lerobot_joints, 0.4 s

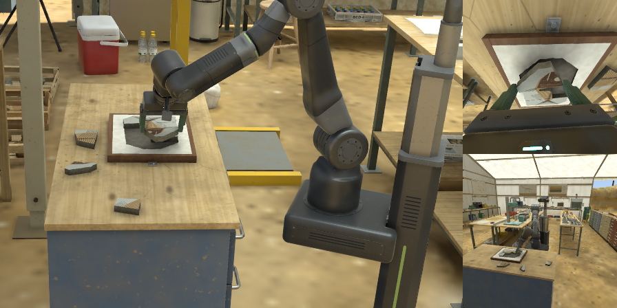R joints -34 28 92 -30 66 110, 527 128 980, 23 -40 -89, 87 49 1, 93. Torso joints 392. Base. Camera -173 1927 1770, 24 -88 -41, -95 -29 6
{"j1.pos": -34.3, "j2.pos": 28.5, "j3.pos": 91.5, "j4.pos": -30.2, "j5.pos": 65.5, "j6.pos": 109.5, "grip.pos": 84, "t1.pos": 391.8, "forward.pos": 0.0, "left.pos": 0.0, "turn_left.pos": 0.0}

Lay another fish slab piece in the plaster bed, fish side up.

{"j1.pos": -32.7, "j2.pos": 30.6, "j3.pos": 89.9, "j4.pos": -29.4, "j5.pos": 67.4, "j6.pos": 113.8, "grip.pos": 74, "t1.pos": 391.8, "forward.pos": 0.0, "left.pos": 0.1, "turn_left.pos": 0.0}
